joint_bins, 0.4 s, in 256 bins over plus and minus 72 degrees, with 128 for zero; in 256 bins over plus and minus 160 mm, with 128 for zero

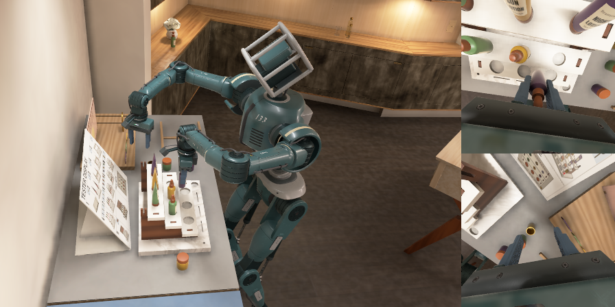R joints 94 49 -95 93 93 -88 -7, 501 -257 149, 0 0 -100, 77 -64 1, 62. L joints 101 18 -101 105 94 -79 68, 402 12 144, 6 -1 -100, -30 -95 -1, 29. Torso joints 438. Base. Camera 860 1216 1188, -39 -72 -58, -91 41 10

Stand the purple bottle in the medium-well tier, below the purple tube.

128 128 128 128 128 128 128 144 124 112 127 106 128 129 130 0 128 128 128 128
